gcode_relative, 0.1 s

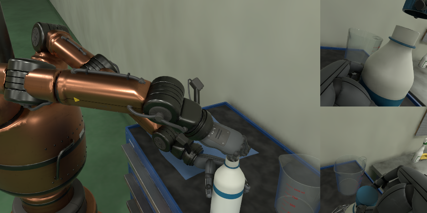R 765 -164 227, 14 55 -82, 97 -24 0, 19, tips 13 17 104, 12 60 105, 6 38 52, -8 36 47. L 766 -157 94, 52 -77 -37, -83 -55 0, 81, tips 12 11 103, 18 -88 104, 3 -90 106, -11 -90 102. Camera 796 -710 645, -30 81 -51, 94 35 -1

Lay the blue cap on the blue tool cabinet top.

T1 G91 G1 X-3.9 Y2.6 Z0.6 A0.0 B0.0 C-0.5 S4.3
T2 G91 G1 X-2.2 Y4.2 Z1.8
